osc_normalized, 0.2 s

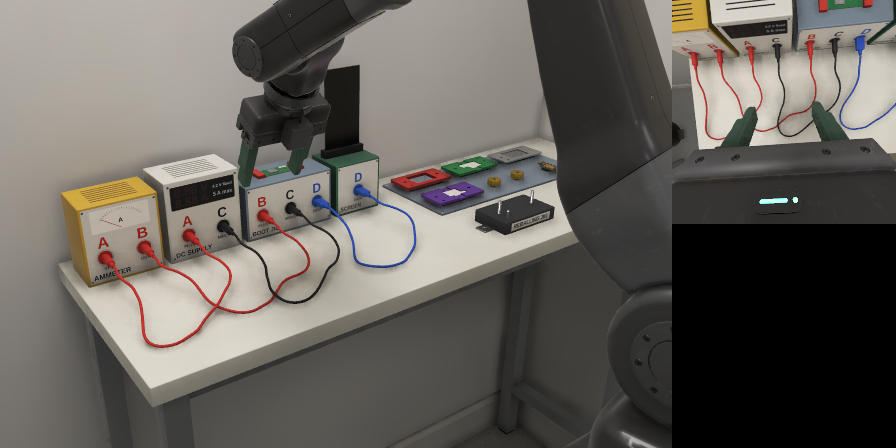R 665 49 180, 43 0 -90, 1 -100 0, 70. Camera -175 514 535, 75 -51 -42, -57 -82 0

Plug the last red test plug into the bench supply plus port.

[-0.056, -0.048, 0.054, 0.000, 0.000, 0.000, -0.27]
